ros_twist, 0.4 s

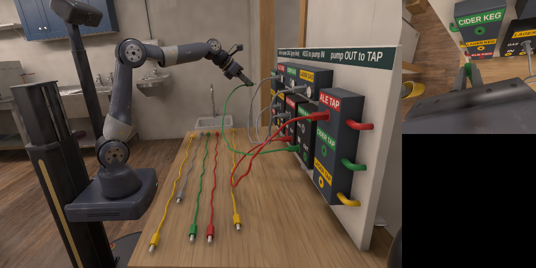R 616 290 254, 69 14 -71, 20 -98 0, 15. Base. Camera 490 -758 404, -10 94 -34, 99 7 -10

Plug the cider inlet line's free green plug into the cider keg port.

twist: {linear: {x: 0.074, y: -0.045, z: 0.011}, angular: {x: 0.00, y: 0.01, z: -0.47}}
gripper: {position: 0.000}
cmd_vel: {linear: {x: 0.000, y: 0.000}, angular: {z: 0.000}}
